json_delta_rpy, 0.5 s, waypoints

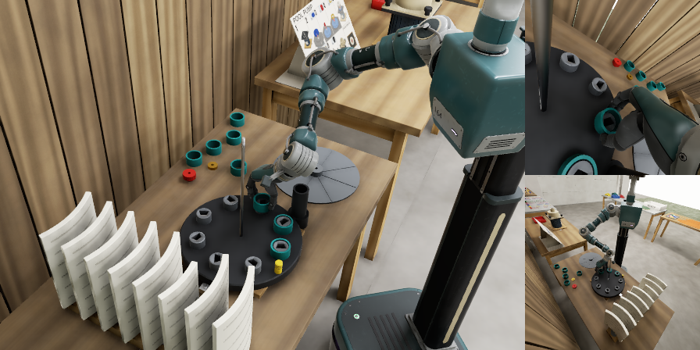R 464 -188 774, 0 1 -100, 55 -84 -1, 45, tips 15 14 124, 24 74 125, 7 74 125, -10 43 55, -22 42 51. Base. Camera 754 883 1801, -20 -74 -64, -97 22 4

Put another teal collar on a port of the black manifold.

{"arm": {"position": {"x": 0.1, "y": -0.3, "z": -11.7}, "grip": 0.31, "thumb": {"thumb_x": 1.0, "thumb_y": 18.1, "thumb_z": -2.7}, "index": {"index_x": -1.2, "index_y": -9.3, "index_z": -1.8}, "middle": {"middle_x": -0.3, "middle_y": -9.4, "middle_z": -2.8}, "ring": {"ring_x": -0.1, "ring_y": 0.3, "ring_z": -0.2}, "little": {"little_x": 0.4, "little_y": 0.0, "little_z": 0.0}}}
